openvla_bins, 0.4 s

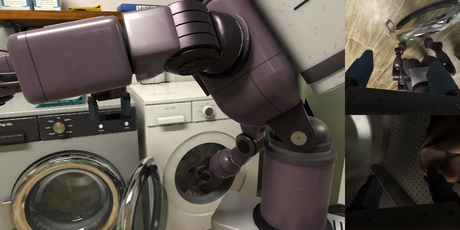R 126 356 1427, -40 42 81, 36 89 -29, 80. L -190 -3 781, 2 97 24, 74 -18 64, 94. Camera 1056, -3 -97 -25

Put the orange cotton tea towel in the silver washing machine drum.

140 94 70 126 104 133 216 128 128 128 128 128 128 255
